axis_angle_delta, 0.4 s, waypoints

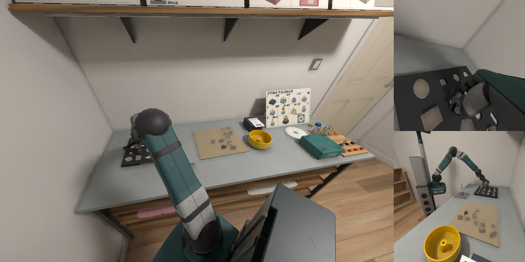R 667 -118 797, 0 2 -100, 97 -24 0, 7, tips 15 31 124, 15 62 125, 7 45 63. Base. Head -51 39. Camera -6 106 1443, 49 -60 -63, -78 -63 0

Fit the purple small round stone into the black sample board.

position: 0.0 0.0 -0.1; gripper: 0.8; thumb: 0.0 -0.2 0.0; index: 0.0 0.2 0.0; middle: 0.0 0.0 0.0
head: 0.1 0.0
